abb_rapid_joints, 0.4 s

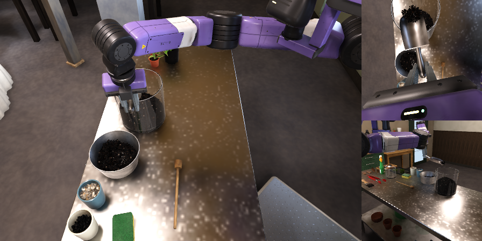R joints -31 88 -71 60 -112 110 119, 706 531 295, 17 -10 -98, -55 -84 -1, 21. Torso joints 552. Camera 213 772 837, 48 -44 -76, -68 -73 -1
MoveAbsJ [-31.0,88.0,-71.2,60.1,-112.1,110.5,119.3], vmax, fine, tool0;
g_MoveTo 21.1;
Set_torso [552.1];

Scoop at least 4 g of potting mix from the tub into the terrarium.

MoveAbsJ [-15.2,87.1,-65.6,64.1,-95.7,100.3,117.8], vmax, fine, tool0;
g_MoveTo 0.0;
